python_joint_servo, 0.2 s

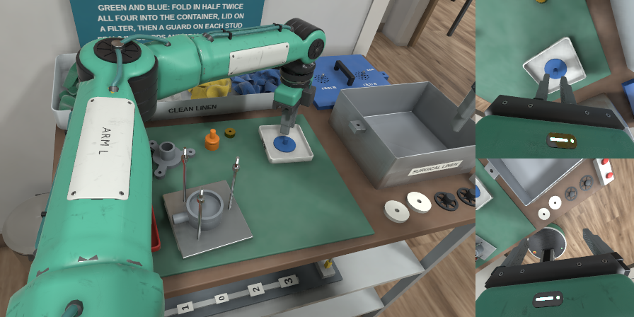R joints 107 44 -87 100 -75 102 -122, 570 -221 260, 0 0 -100, 0 -100 0, 110. L joints 92 20 -95 68 98 -83 -65, 714 92 74, -4 -10 -99, 93 -38 0, 22. Torso joints 588. Base. Camera 77 190 591, 70 1 -72, 13 -98 12
right.servo_j([1.869, 0.774, -1.522, 1.750, -1.313, 1.782, -2.133])
right.gripper.move(0.110)
left.servo_j([1.599, 0.356, -1.662, 1.187, 1.714, -1.456, -1.140])
left.gripper.move(0.022)
torso.move(0.588)
base.move(0.000, 0.000, 0.000)

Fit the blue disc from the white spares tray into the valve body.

left.servo_j([1.580, 0.346, -1.694, 1.177, 1.714, -1.414, -1.144])
